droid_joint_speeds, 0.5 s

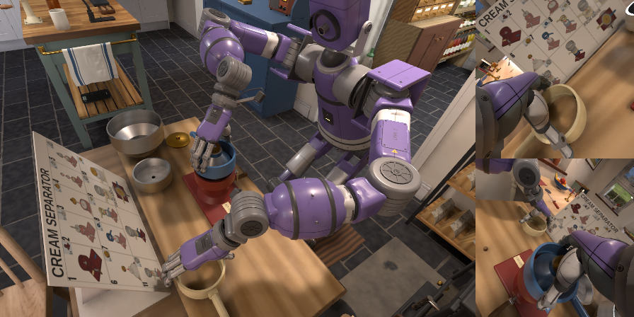R joints 143 25 -101 105 75 -64 60, 540 30 179, 0 -2 -100, 90 43 -1, 96, tips 15 -19 120, 21 112 120, 4 111 123, -13 107 121. L joints 117 42 -90 69 79 -49 14, 697 230 55, 0 0 -100, -96 29 0, 96, tips 15 29 113, 21 -122 113, 4 -123 115, -12 -123 112. Torso joints 337. Base. Camera 788 495 667, -41 -60 -69, -84 54 4

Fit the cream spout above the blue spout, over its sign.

[-0.05, 0.00, -0.02, 0.02, -0.07, 0.02, 0.04, 0.00, 0.006, -0.021, -0.007, 0.000, 0.028, -0.009, 0.000, 0.019, -0.004, -0.002, 0.014, -0.005, -0.01, 0.00, 0.00, 0.00, -0.01, 0.01, 0.00, 0.00, 0.000, -0.010, 0.008, 0.000, 0.010, 0.009, 0.000, 0.017, 0.011, 0.000, 0.015, 0.009, 0.000, 0.000, 0.000, 0.000]
